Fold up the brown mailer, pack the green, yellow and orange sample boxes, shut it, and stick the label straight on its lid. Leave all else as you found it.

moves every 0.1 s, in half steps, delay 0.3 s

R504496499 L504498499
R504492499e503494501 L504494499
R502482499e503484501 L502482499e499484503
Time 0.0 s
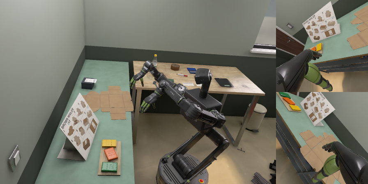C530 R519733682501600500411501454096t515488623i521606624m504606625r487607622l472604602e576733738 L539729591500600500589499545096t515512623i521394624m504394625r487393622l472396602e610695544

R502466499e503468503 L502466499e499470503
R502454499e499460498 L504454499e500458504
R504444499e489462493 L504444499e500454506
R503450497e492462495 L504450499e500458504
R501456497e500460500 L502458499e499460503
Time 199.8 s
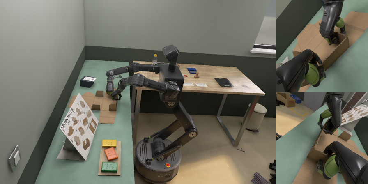C530 R462776703516599501497502400000t521534606i520549604m506549566r490543556l478542551e512724769 L474769672521598497596479483000t518462605i519447608m507456570r490460562l479460556e516679608

Lm500500497r500499497l500500498
hold
L504504498
L504508498m500500497r500499499l500499498
L504510498
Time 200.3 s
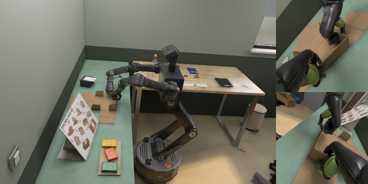C530 R462776703516599501497502400000t521534606i520549604m506549566r490543556l478542551e512724769 L474769672521598497596479483000t518462605i519447608m507455567r490459558l478459553e516679608

L506514498
L506516498i504516489m500500498r500499499
L506516498
L506516498498502498500
hold
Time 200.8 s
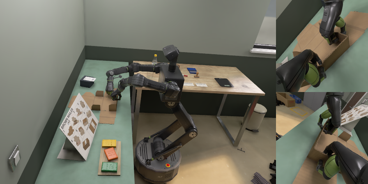C530 R462776703516599501497502400000t521534606i520549604m506549566r490543556l478542551e512724769 L474770672520598497596480483000t518463605i519448606m507454565r490458556l478458551e516679608

Li503515491m500501498r499499500
hold
R502518502t499511495i501493496
R502508502t499504498i500497499m500499500
R502500502t500499500i500501500m500500499
R502496500t500496500i500503500m500500499
R502496500498502500500t500494500i500505500m500500499
R502492500t497490500i498515502m500499502r500498504l500499502
R502486500t496492500i498514503m500497504r500499503l501498505
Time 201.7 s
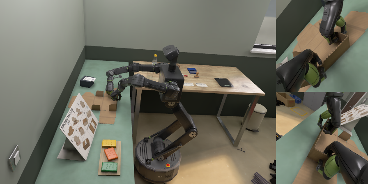C530 R462776703516599502497502400001t522533606i520549604m506549566r490543556l478542551e512724769 L474770672520598497596480483000t519464605i519449606m507454564r490457556l478458551e516679608

R502468500t497499500i498511503m500496506r500498507l500499504
R498450500t498503500r500500504
R478438499500502504500t499504500i499502501m500499502r500499503l501498503
R454440498500502508500m500499501r500500502l501498503 Li503514493
R432460499499504516500m500499501r500500502l501499503
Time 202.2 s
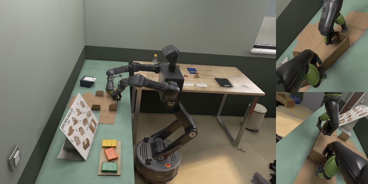C530 R462773703516599501496501400017t518523606i518564606m506546570r490542560l478540555e512723770 L474770672520598497596480483000t519464605i519449606m507455563r490457556l478458551e516679608

R418482500499508526500r500500502e484482465
R412494502501510530500m500499501r500500502e488486465
R412498502501508532500m500500501l500500501e488490461 Lt501482490
R424510501499508532500m500500501r500499501 Li503514491
R440520501499506530500m500500501
